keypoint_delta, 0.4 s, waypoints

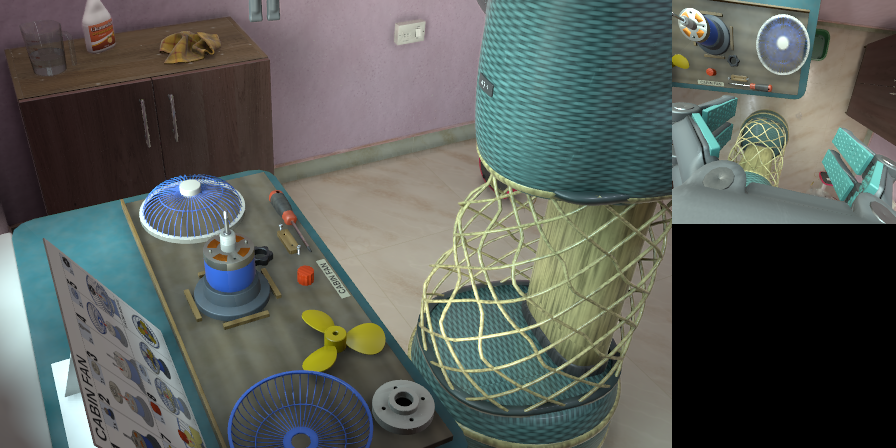R -128 472 1280, 0 100 0, -25 0 97, 112. Camera 864, 1 59 81, 100 -2 0

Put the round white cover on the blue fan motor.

R502500490502500500497500499
